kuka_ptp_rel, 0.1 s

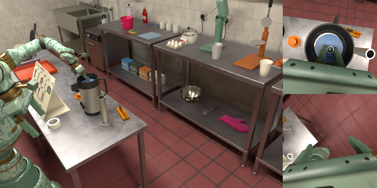R joints 115 57 -79 94 -127 122 -17, 512 -318 459, 32 9 -94, 24 -97 -1, 110. L joints 109 73 -106 119 -141 97 53, 462 395 255, 33 22 -92, 56 -83 1, 21. Torso joints 369. Base. Camera 927 -918 925, -8 85 -52, 100 5 -6

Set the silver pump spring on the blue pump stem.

L: PTP_REL {A1 0.09, A2 -0.04, A3 0.04, A4 -0.01, A5 0.05, A6 0.15, A7 -0.07}
L: GRIP(41.7)
